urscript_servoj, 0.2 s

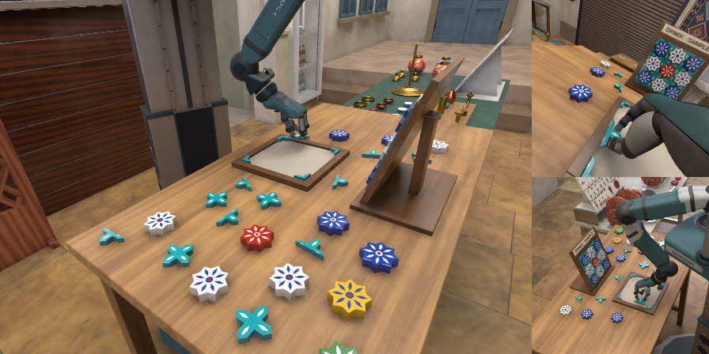R joints -45 93 124 -79 26, 241 223 44, -11 27 -96, 91 42 2, 5, tips 15 33 124, 16 62 125, 6 44 70. Torso joints 935. Base. Camera 954 -259 392, -77 41 -49, 48 87 -4
servoj([-0.7895, 1.6318, 2.1644, -1.3716, 0.4563])
rq_move(241)
set_thumb([0.015, 0.033, 0.124])
set_index([0.016, 0.062, 0.125])
set_middle([0.006, 0.044, 0.070])
set_torso([0.935])
set_base([0.000, 0.000, 0.0000])

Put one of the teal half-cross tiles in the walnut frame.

servoj([-0.7897, 1.6494, 2.1505, -1.3810, 0.4803])
rq_move(254)
set_thumb([0.016, 0.036, 0.123])
set_index([0.016, 0.059, 0.125])
set_base([0.000, 0.000, 0.0001])
